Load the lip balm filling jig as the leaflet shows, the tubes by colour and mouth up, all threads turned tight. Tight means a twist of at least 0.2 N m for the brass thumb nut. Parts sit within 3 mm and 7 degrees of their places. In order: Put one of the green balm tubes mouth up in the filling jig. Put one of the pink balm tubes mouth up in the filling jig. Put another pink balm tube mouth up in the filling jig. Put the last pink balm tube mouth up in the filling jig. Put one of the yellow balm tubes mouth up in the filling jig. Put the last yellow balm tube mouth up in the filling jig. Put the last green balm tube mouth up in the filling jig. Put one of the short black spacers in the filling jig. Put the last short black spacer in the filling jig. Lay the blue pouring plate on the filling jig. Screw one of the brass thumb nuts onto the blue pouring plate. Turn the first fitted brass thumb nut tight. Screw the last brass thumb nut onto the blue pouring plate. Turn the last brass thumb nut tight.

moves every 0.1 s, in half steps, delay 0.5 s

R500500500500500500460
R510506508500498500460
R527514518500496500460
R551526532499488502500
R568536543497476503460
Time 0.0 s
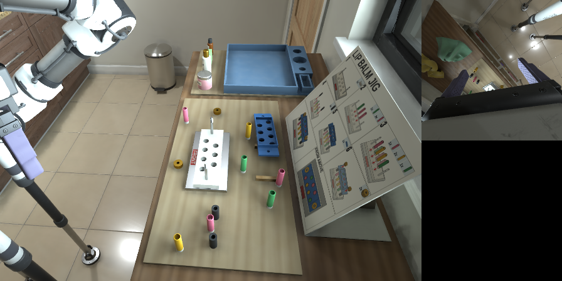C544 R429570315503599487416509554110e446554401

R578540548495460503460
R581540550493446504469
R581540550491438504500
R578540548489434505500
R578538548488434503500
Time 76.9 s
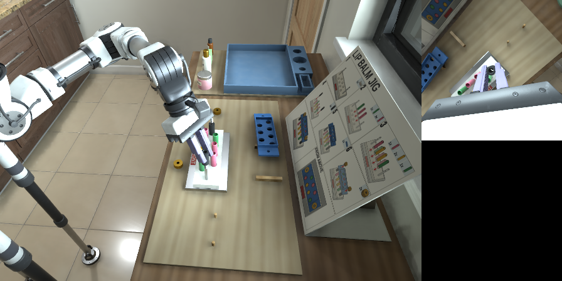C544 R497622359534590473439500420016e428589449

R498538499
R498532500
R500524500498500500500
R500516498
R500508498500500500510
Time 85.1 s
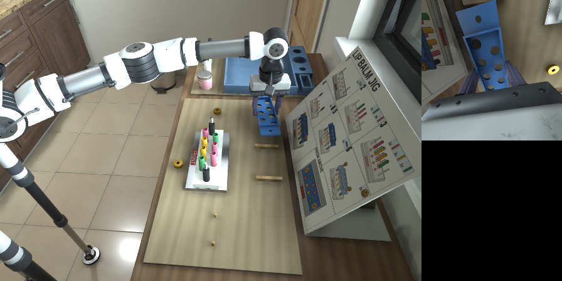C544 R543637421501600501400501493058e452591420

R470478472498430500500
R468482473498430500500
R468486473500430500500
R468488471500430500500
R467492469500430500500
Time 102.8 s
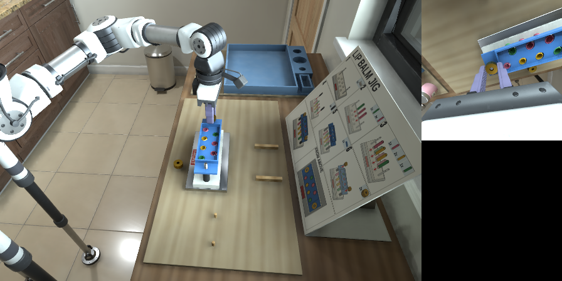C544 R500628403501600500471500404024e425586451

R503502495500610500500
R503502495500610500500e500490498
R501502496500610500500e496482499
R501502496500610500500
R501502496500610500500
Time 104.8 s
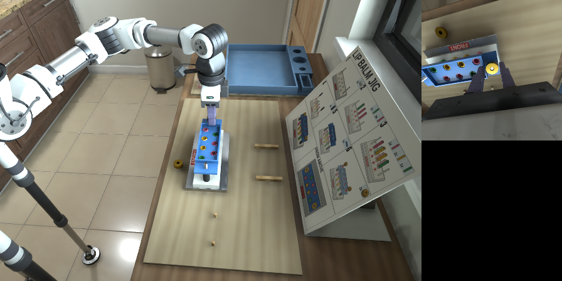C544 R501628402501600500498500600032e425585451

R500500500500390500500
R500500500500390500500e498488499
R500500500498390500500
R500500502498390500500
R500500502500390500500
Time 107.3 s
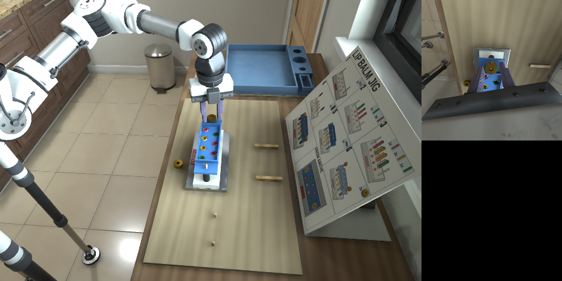C544 R500628402501600500596499528032e422571448

R500500500500500500504
hold
hold
R500500500500526500500
R500500500500556500500
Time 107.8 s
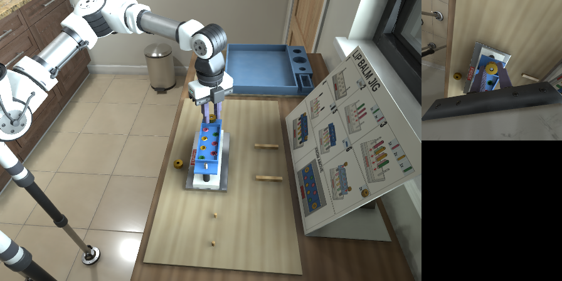C544 R500628402501600500587499549025e422570448

R500500500500584500500e506526507
R500500500500600500500
R502500500500608500500
R502500500500608500500
R502500501500608498500
R502500501500610498500
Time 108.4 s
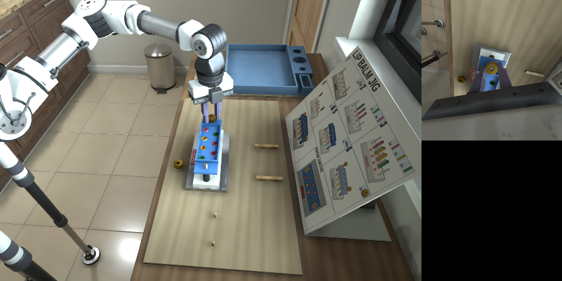C544 R500628402501600500595499531025e422572449

R504500499500610498500
R501500498500610498500
R501500498500610498500e505524503
R501500498500610500500
R501500498500610500500
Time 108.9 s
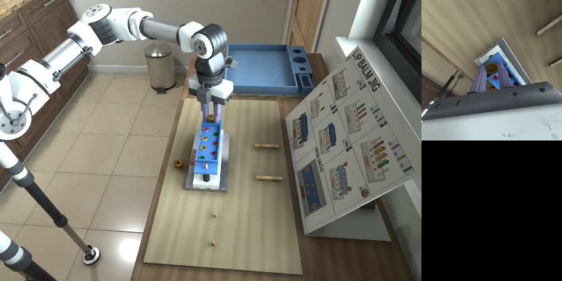C544 R500628402500600500581500441025e423578450

R501500498500610498500
R503500497500610498500
R503500497500610500500
R501500498500608500500e500500500
R501500498500608498500e496490501
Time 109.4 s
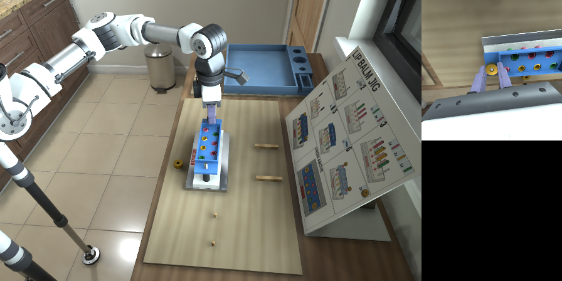C544 R500628403500600500494500400025e424584451

R501500498500610498500
R501500498500610500500
R501500498500610500500
R501500498500610500500
R501500498500610500500e498486499
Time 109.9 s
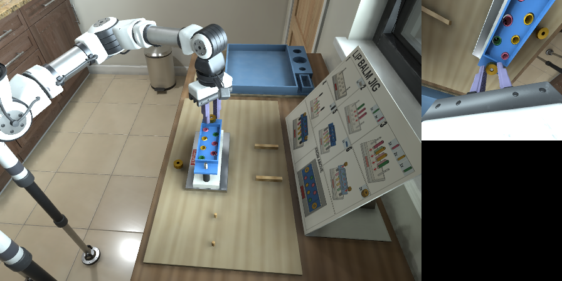C544 R500628403500600500413500450024e425586451

R501500498500610500500
R501500498500610500500
R501500498500610500500
R501500498500610500500
R501500498500604498510
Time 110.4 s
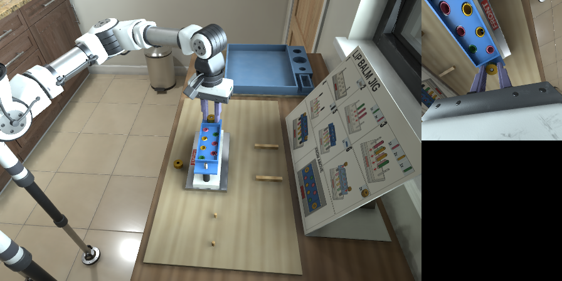C544 R500628403501600500411500545024e425588451

R501500498500578498508
R501500498500544500500
R501500498500496500500
R500500500500454500500
R500500500500420500500
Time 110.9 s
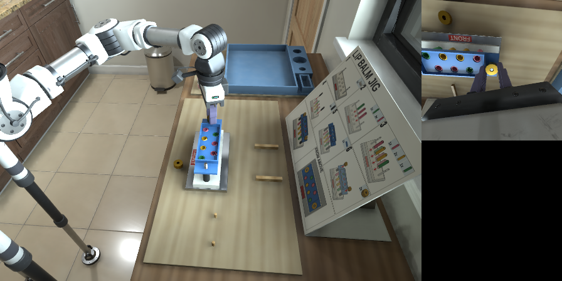C544 R500628403500600500490500599024e425588451

R500500500500400500500
R500500500498392500500
R500500500498390500500
R500500500500390500500
R500500500500390500500
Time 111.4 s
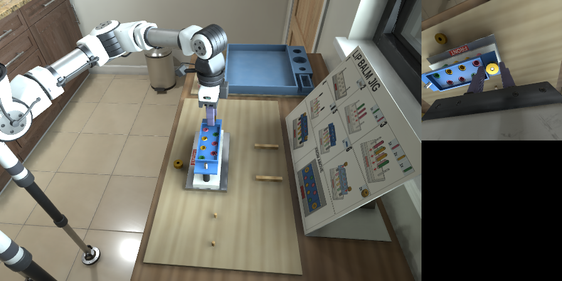C544 R500628402501600500512500599032e425589451

R500498500500390500500
R500500502498390500500
R500500500498390500500
R500500500500390500500
R498500500500390500500
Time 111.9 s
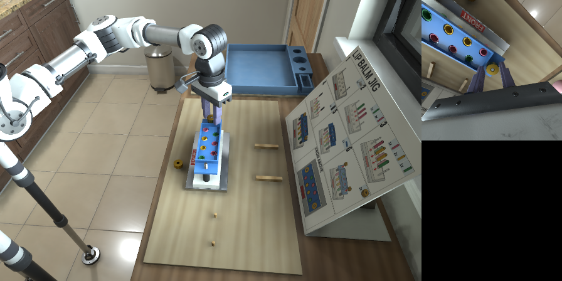C544 R500628402501600500426501567032e425585451

R500500500498390500500
R500498500498390500500
R500500500500390500500
R500500502500390500500
R500500500500390500500
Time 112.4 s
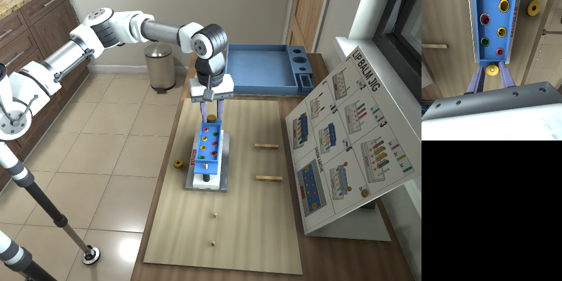C544 R500628402501600500404501474032e423580450

R500498500500390500500
R500498500498392500500e500500500
R500500500498392500500
R500502500500390500500e500500500
R500500500500390502500e502508501
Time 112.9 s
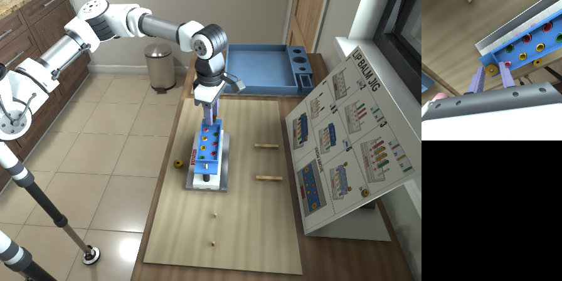C544 R500628402501600500470500405032e422573449

R500500500500390502500
R500500500500390500500e500494498
R500498500500390500500e500504502
R500500500500390500500
R500502502500394500488e497488497
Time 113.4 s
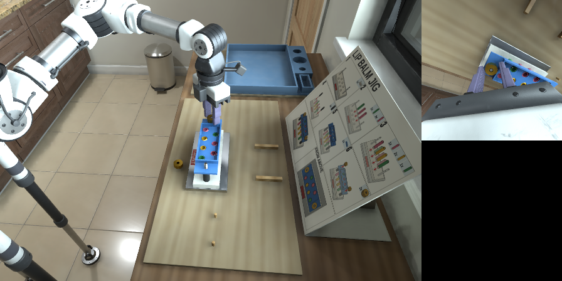C544 R500628402501600500564499423032e421571448

R500500500500422500500
R498498500500452500500
R500498500500478500500
hold
hold
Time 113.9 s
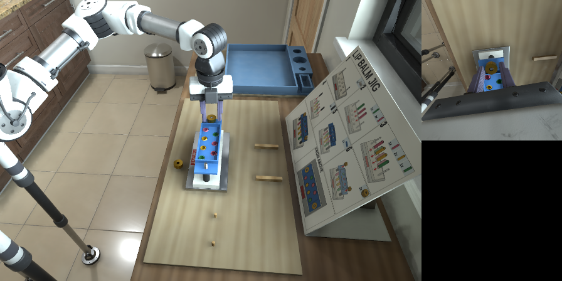C544 R500628402501600500599499512032e422571448

R500500500500500500493
R500500500500500500504
hold
hold
R500498500500526500500
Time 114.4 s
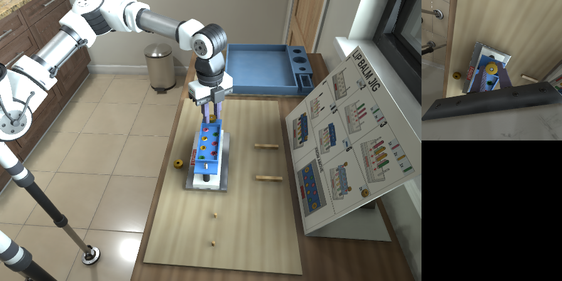C544 R500628402501600500586499551025e421569448

R500498500500556500500
R500498500500582500500
R500498500500600500500
R502498500500608500500
R502498500500610498500
R502498500500610498500
R502498500500610498500
R502498500500610498500e507528504
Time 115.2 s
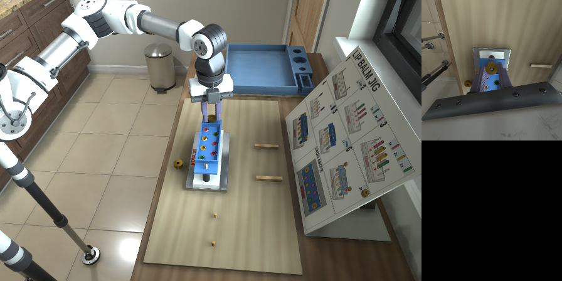C544 R500628402500600500600500508025e422571448

R502498500500610498500
R501500498500610498500
R501500498500610498500
R501500498500610500500
R501500498500610500500
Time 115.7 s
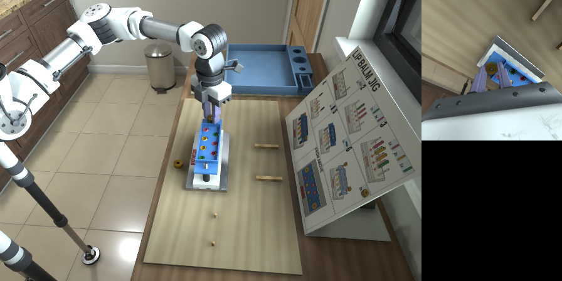C544 R500628402500600500561500421025e423577450

R501500498500610500500
R501500498500610498500
R501500498500610498500
R501500498500610500500
R501500498500610500500e503496497
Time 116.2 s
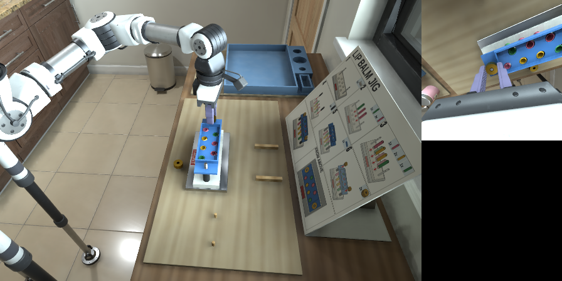C544 R500628403500600500467500406025e424583451

R501500498500610500500
R501500498500610500500
R501500498500610500500
R501500498500610500500
R501500498500610500500e500488498
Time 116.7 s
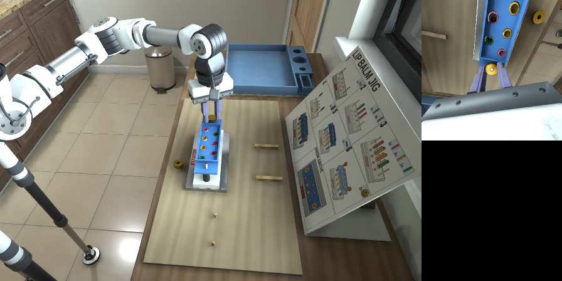C544 R500628403501600500403501476024e425587451

R501500498500610500500e496478499
R501500498500610500500
R501500498500610500500
R501500498500604500510
R501500498500578498508
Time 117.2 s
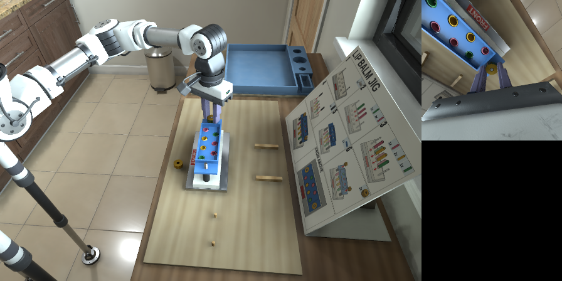C544 R500628403500600500427500569024e425588451

R501500498500544498500
R501500498500498500500
R501500498500454500500
R500500500500420500500
R500500500498400500500
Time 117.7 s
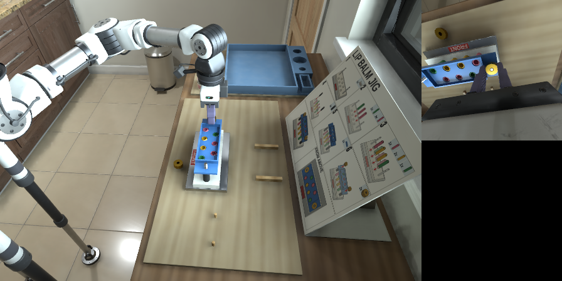C544 R500628403500600500514500599024e425587451

R500500500498392500500
R500500500500390500500
R500500500500390500500
R500498500500390500500
R498500500498390500500
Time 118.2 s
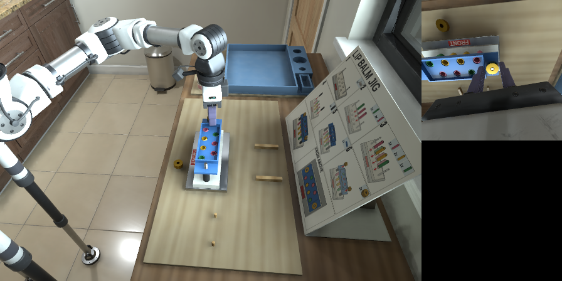C544 R500628402501600500485500599032e425587451

R500500500498390500500
R500500502500390500500
R500500500500390500500
R500498500500390500500
R498500500498390500500
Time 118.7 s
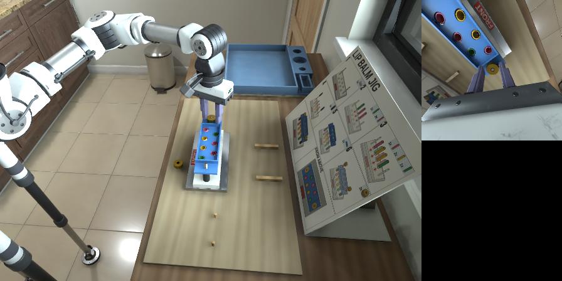C544 R500628402501600500409501541032e424582450

R500500500498390500500
R500500500500390500500
R500500500500390500500
R500500500500390500500e497490497
R500498500498390500500e500502500
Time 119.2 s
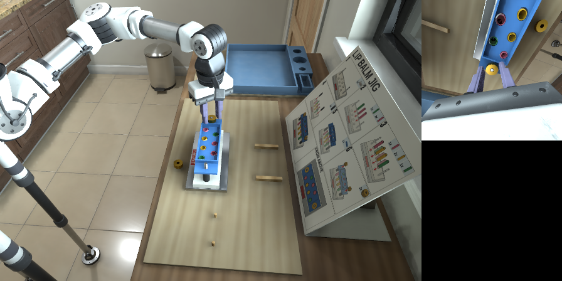C544 R500628402501600500416501445032e423577450

R500500500498390500500
R500500500500390500500e500504502
R500500500500390502500e502508501
R500500500500392502500
R500500500500390500500e500500500
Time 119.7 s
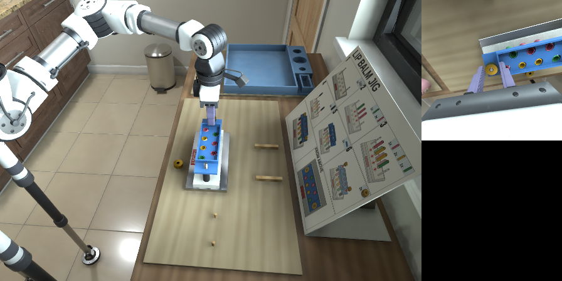C544 R500628402501600500501500400032e422571448

R500498500500390500500e500504502
R500500502500390500500
R500500500500390500500e500500500
R500500498500396500488e501510504
R500500500500422500500
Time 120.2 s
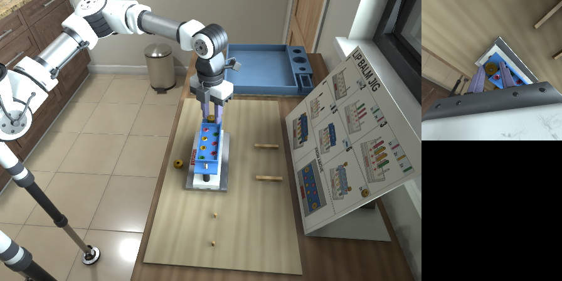C544 R500628402500600500584500446032e422571448

R500500502500452500500
R500500500500478500500
R500500500500492500500
hold
R500500500500500500493
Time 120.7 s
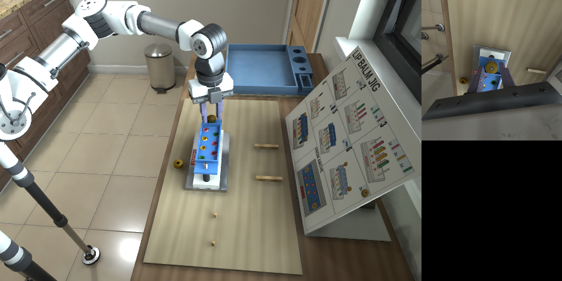C544 R500628402501600500592499538032e422572449

R500500500500500500504
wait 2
R500500500500528500500
R500500500500556500500
R500500500500582500500
R500500500500600500500
R500500500500608500500
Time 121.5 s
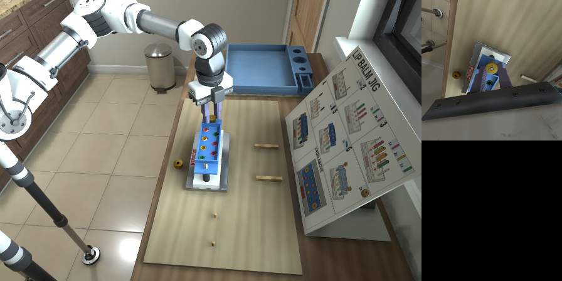C544 R500628402501600500586499552025e421570448

R502500500500610500500
R502500500500610500500e507530504
R502500500500610500500
R502500500500610498500
R504500499500610498500
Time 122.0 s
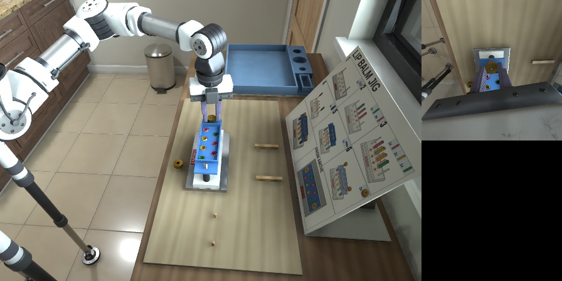C544 R500628402501600500600499500025e422574449

R504500499500610498500
R504500499500610498500
R504500499500612498500
R503500497500612498500
R503500497500610498500
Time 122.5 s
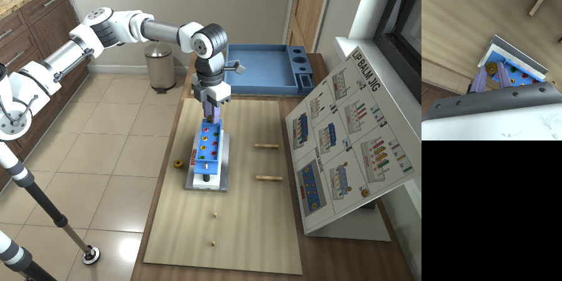C544 R500628402500600500554500416025e424580450

R503500497500610498500
R503500497500610500500
R501500498500610500500e498496500
R501500498500610500500
R502500500500610500500
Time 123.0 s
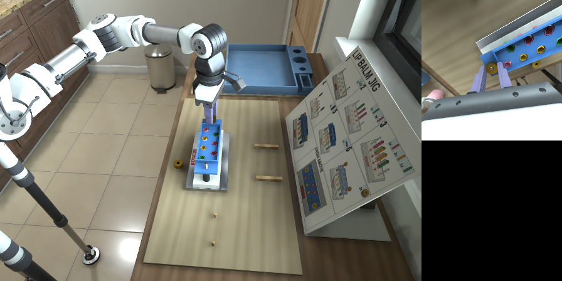C544 R500628403500600500458500409025e424585451

R502500500500612500500
R502500500500612498500
R502500500500610498500e494486501
R502500500500610500500
R502500500500610500500
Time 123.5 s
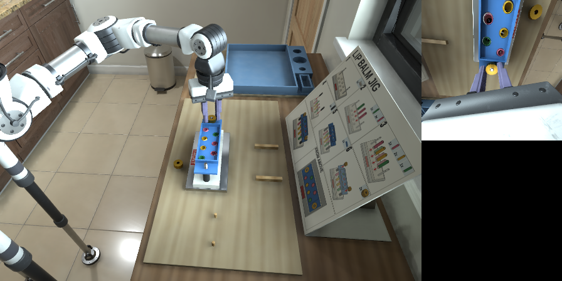C544 R500628402501600500401501486025e425586451

R504500499500610498500
R504500499500610498500
R504500499500606498510
R504500499500580498508
R503500497500544498500
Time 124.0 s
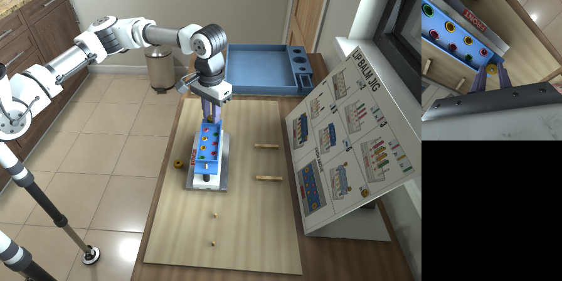C544 R500628402500600500435500576024e425586451

R503500497500496498500
R503500497500454498500
R500500500500420500500
R500500500500400500500
R500500500500392500500
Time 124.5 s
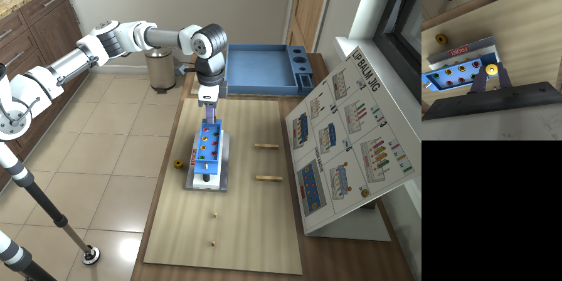C544 R500628403500600500521500598024e425589451

R500500500500390500500
R500500500498390500500
R500500500498390500500
R500500500500390500500
R500498500500390500500
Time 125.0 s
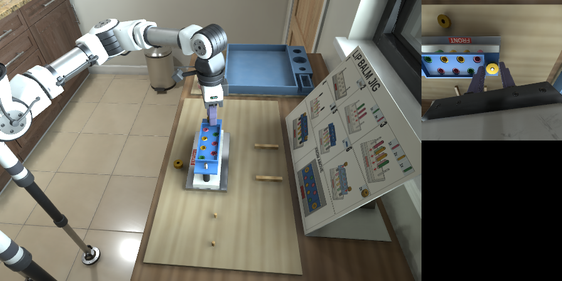C544 R500628402501600500477500597032e425587451

R500500500498390500500
R500500502498390500500
R499500502500390500500
R500500500500390500500
R500498500500390500500
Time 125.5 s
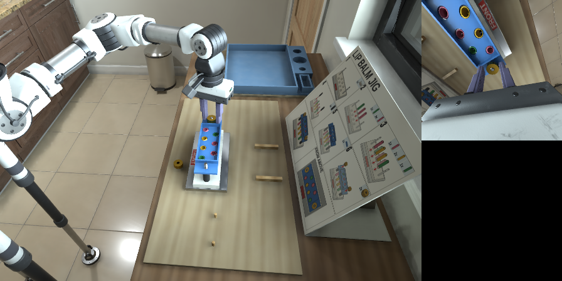C544 R500628402501600500406501533032e424583451

R500500500498390500500
R500500500500390500500
R500500500500390502500
R500498500500390500500
R500500500500390500500e498498500
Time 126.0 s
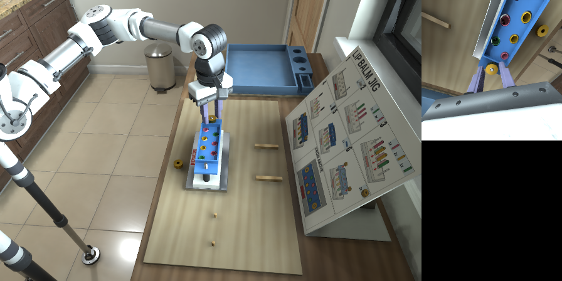C544 R500628402501600500421501438032e423578450

R500500500500390500500
R500500500498390500500e500496498
R500498500500390500500e500506502
R500500500500390500500
R500502500500390500500e500504502
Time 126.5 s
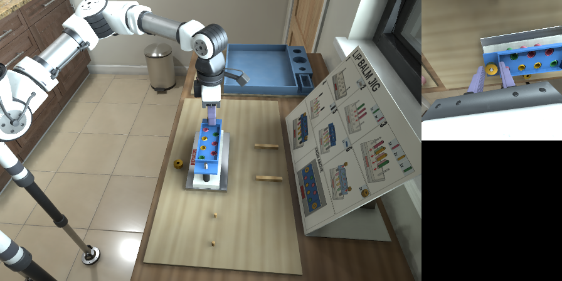C544 R500628402501600500509500400032e422571448

R500500500500390500500e500506502
R500500500500390500500
R500500500500396500467
R500498500500422500500
R500498500498452500500
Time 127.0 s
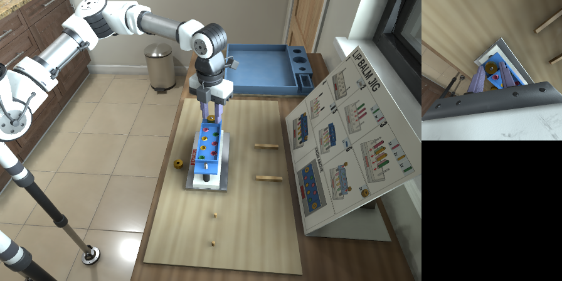C544 R500628402501600500589499454032e422571448

R500500500498478500500
hold
hold
hold
hold
